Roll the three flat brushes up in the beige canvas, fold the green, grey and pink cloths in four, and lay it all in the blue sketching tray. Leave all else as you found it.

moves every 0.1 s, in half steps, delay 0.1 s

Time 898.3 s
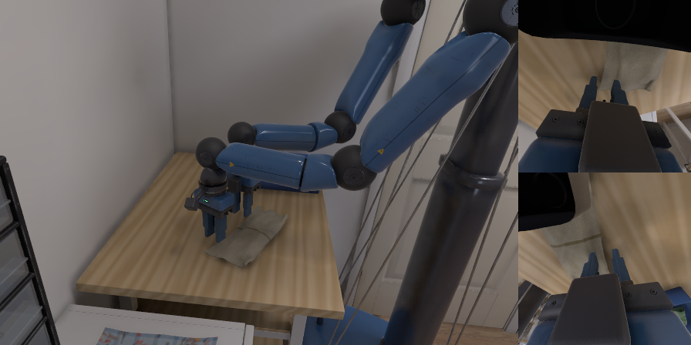C527 R497636459504600497414505551028e567578495 L481637431505600497579495439028e556574414

hold
R500500500499500498497
R499500496 L499502498500502500500
R498502492500502500500 L498502494
R499504490 L498502492500502500500
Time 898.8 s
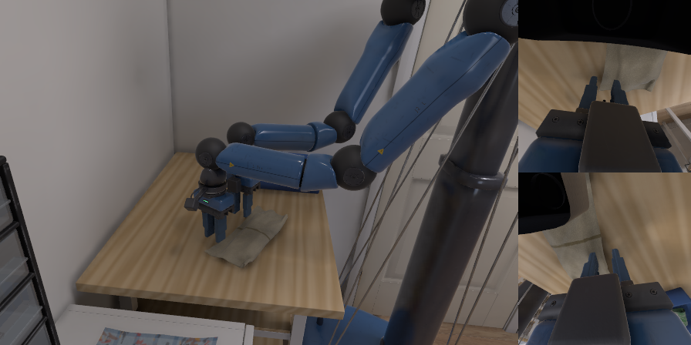C527 R497636459505600497414506551028e567578495 L481637431505600497579495439028e556574414

R499502490 L496504493
R497502488500502500500 L496504493500502500500
R495504489 L498502492
R497504490500502500496 L498504492500502500500
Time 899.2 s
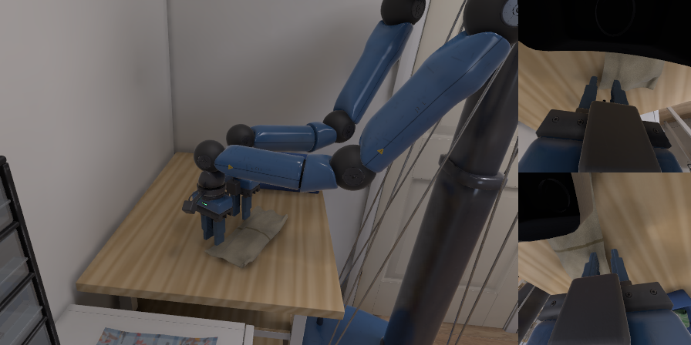C527 R497637457505600497415506553025e566577494 L481638430505600497578495438028e555574413

R497504490 L497506495
R497504490500502500500 L497504495500502500500
R498504492500502500500 L498504494500504500500
R497504490500502500500 L498504494
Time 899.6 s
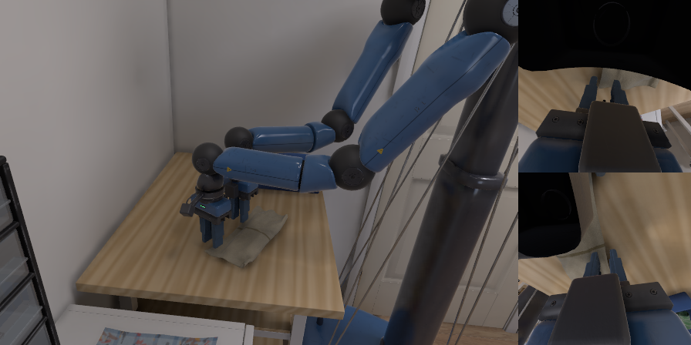C527 R496638455505600497416506554021e564577493 L480639428505600497577495437028e555573413

R497506490500502500500 L498504494
R498506492500502500500 L498506494500502500500
R498506494 L499508496
R501510498 L499508498
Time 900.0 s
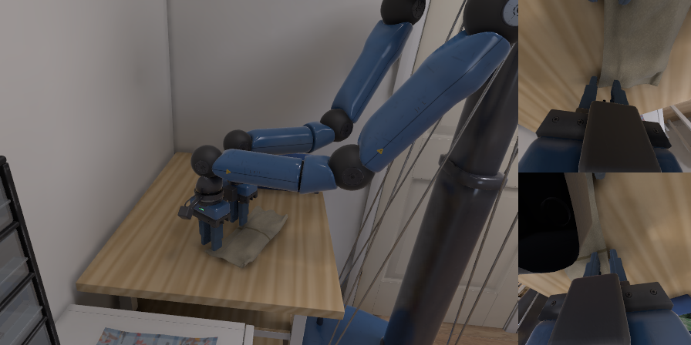C527 R495639453505600497417506555021e563576491 L479641427505600497576494435028e554573412

R502512499 L500508500
R501510502 L500508500
R500510500 L500508500
R500510500 L500508500
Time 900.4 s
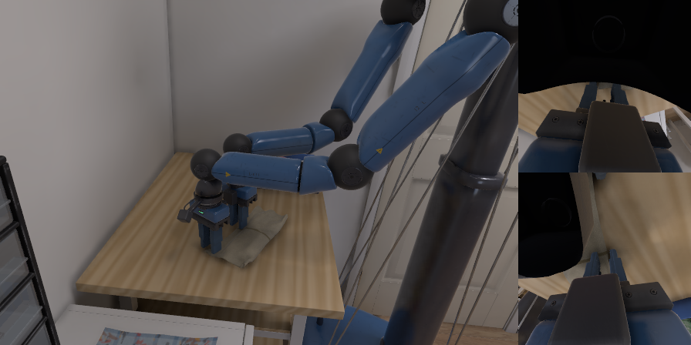C527 R495642452505600497417506555021e563576491 L479643427505600497576494435028e554573412

R500510500 L502508499
R500508500 L502506499
R500506500 L502504499
L500502500
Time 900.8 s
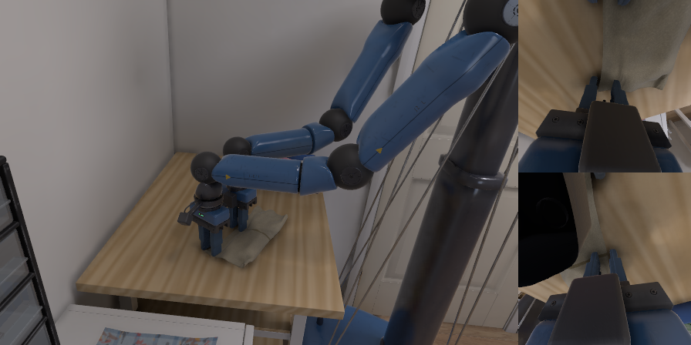C527 R495644452505600497417506555021e563575491 L479644426505600497576494435028e554573412

hold
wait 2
R502502499 L500500500
R502506499 L500502500
R500506500 L500504500
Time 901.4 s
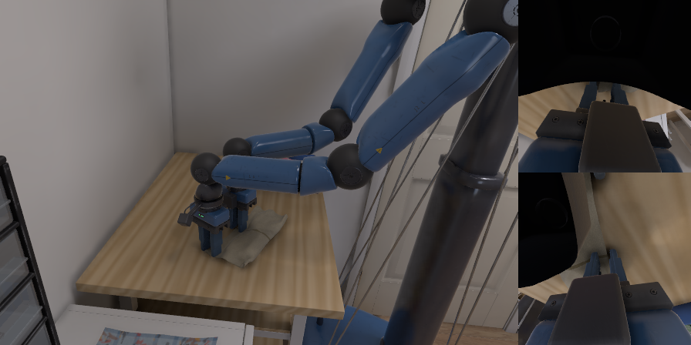C527 R495645452505600497417506555021e563575491 L479645426505600497576494435028e554573413

R500506500
R500510500
R500510500500500500497 L500506500500500500496
L502506499
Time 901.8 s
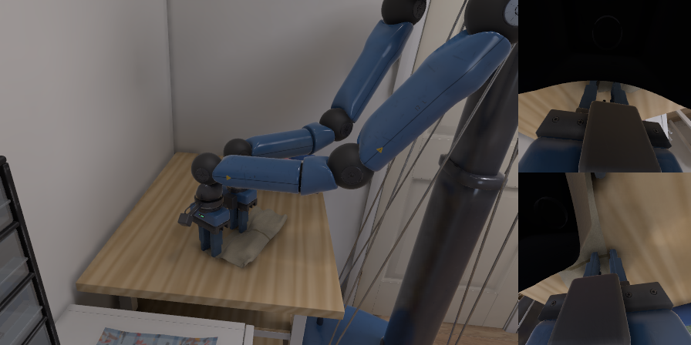C527 R496645452504600497417505555021e563575491 L479645426504600497576495435028e554573413

R502508499500500500495 L504506499499500498493
hold
R504506499499500498497 L505504497
L507504494499500498495
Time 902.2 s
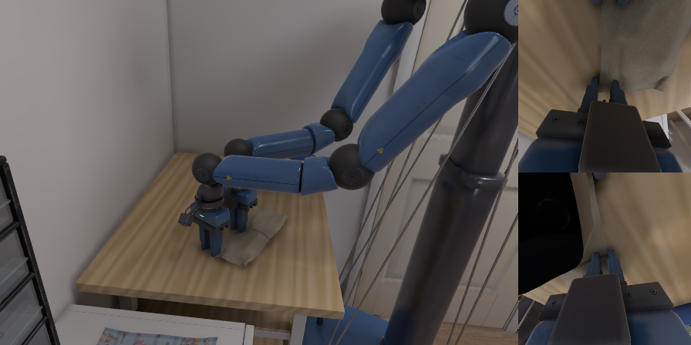C527 R496645452504600497417505555016e563575491 L479645427504600497576495435021e554573413

R504506499500500500497 L507504494
L507504494499500498496
R504506499500500500497 L507504494499500498494
R504508499
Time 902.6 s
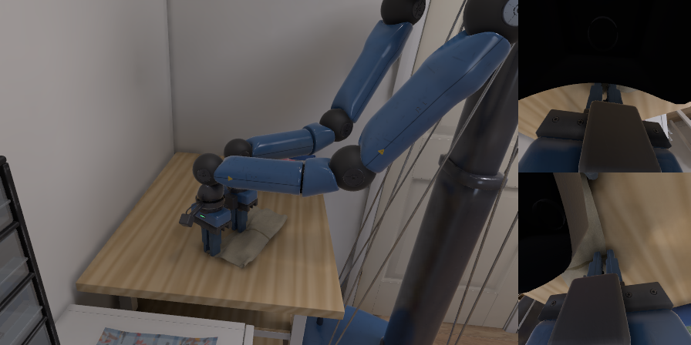C527 R496645452505600497417506555011e563576491 L480645426504600497576495435013e555574412

R504508499500500500497 L503504497499500498497
R506506498 L503504497
R504506499500500500505 L503504497500500500497
R504508499 L503504495
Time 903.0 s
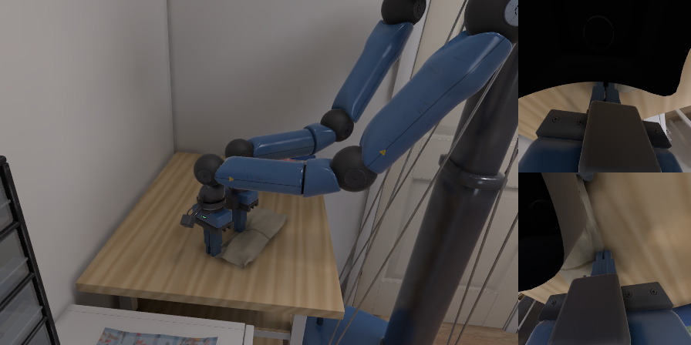C527 R497645451504600497417506555002e564576491 L481645425505600497576495435007e555574412

R504506499500500500497 L503504495500500500497
hold
hold
L501504498499500498504
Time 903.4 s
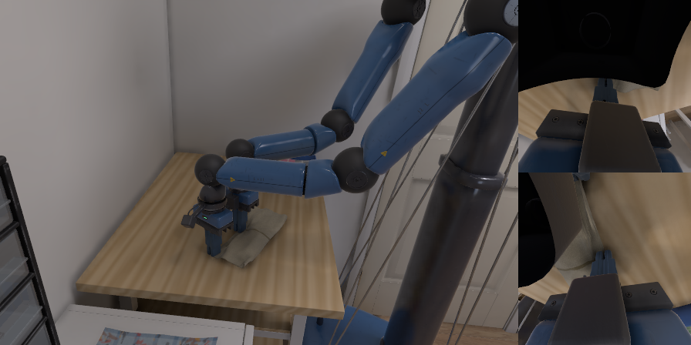C527 R497645451504600496417505555002e564576491 L481645425504600497576495435002e556574412

hold
hold
R502508499502500499504
hold
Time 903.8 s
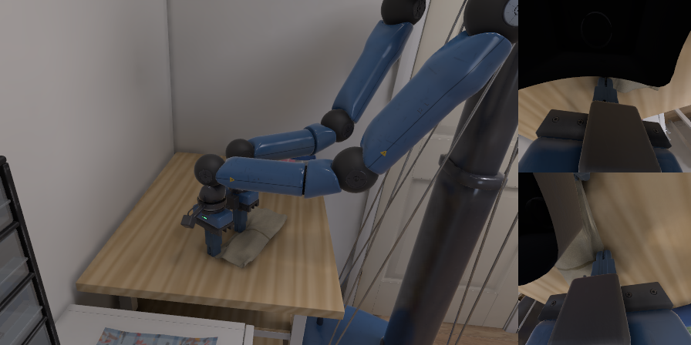C527 R497645451504600496417505555001e564576491 L481645425504600497576495435002e556574412

R502506501
hold
L502502499
hold
hold
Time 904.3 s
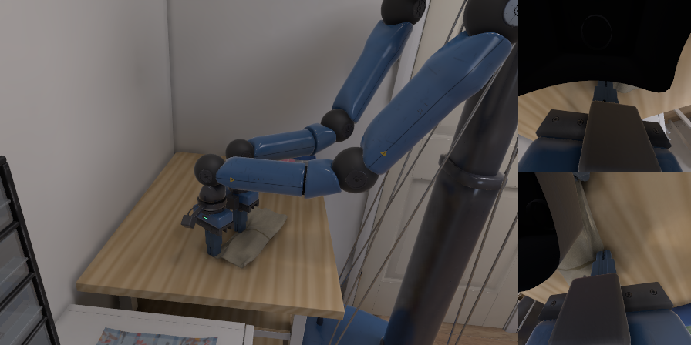C527 R497645451504600497417505555002e564576491 L482645425505600497576494435002e556574412

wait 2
R502502499 L499498498
R504496499 L499492498
R504490499 L501486498
R504484501 L504482499501498502500
R506480500499500498500 L504480499
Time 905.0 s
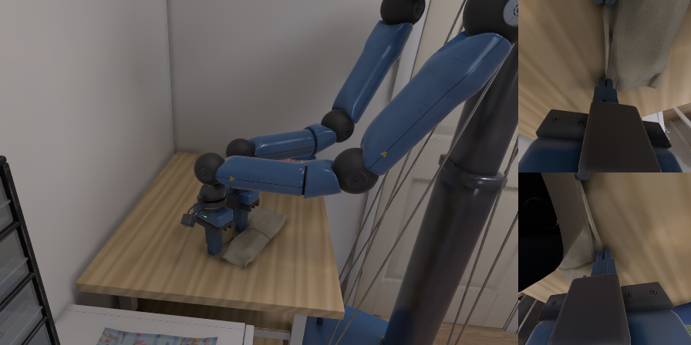C527 R497644451504600497417505555002e564576491 L482643425505600497576494435002e557575411

R506480498 L503480497
R505480497500500500500 L505480495
R505480497 L507480494
R509480496 L507480494501500502500
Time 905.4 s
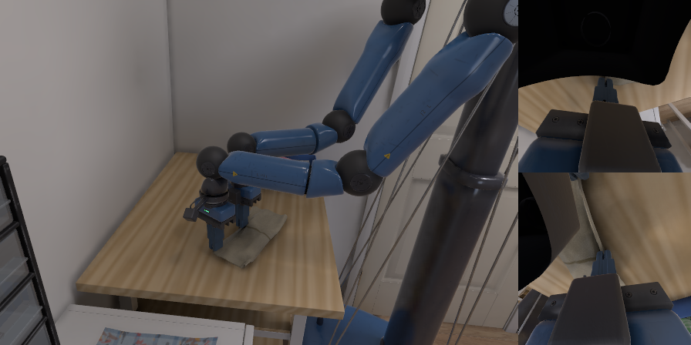C527 R498640451504600497417506555002e565577491 L483639424504600497576495436002e559576411

R511480495499500502500 L511478493
R515480494 L513478493502498501500
R515480494498498501500 L514478492
R514480492498498501500 L516480490502498501500
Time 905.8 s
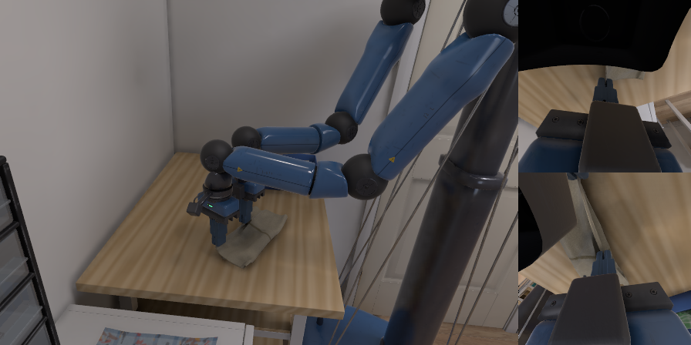C527 R500635449503600496417505555002e568578492 L485635423503600498577497436002e562577410

R516482492499500502500 L516484490
R516484492499500502500 L516486490502498501500
R518486491 L518484489
R520486489499500502500 L519486487502498501500
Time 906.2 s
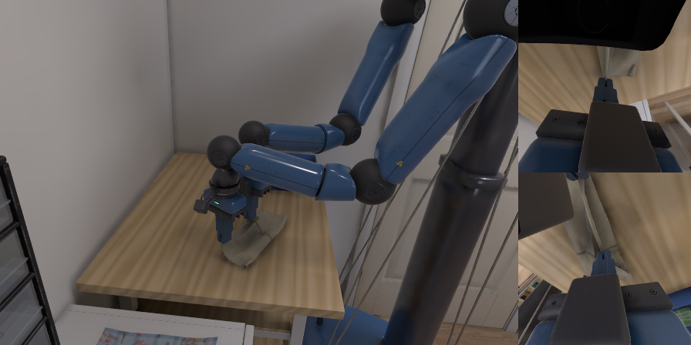C527 R504631448501600494416504555002e571579493 L488631421502600500578499437002e566579408

R522486488497500503500 L521486486
R524486488497498503500 L523486486502498501500
R524488488 L525488483502496501500
R526490487499500502500 L525490483502498501500
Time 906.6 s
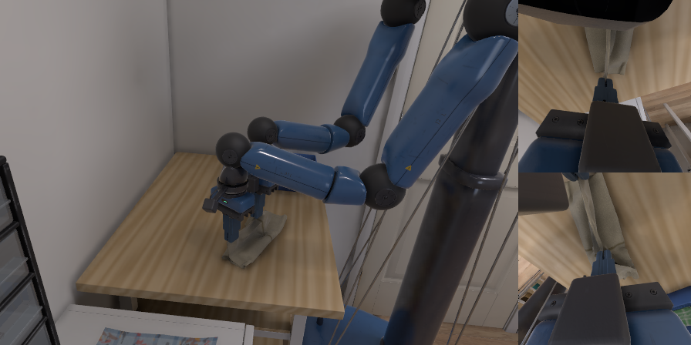C527 R508628445499600492416504554002e574580494 L493628418501600502579501438002e571581407

R526492487499500502500 L525492485502498501500
R526494487499498502500 L525494485502498501500
R526496487499498502500 L523496484504498501500
R524500488497500503500 L525500483504496501500
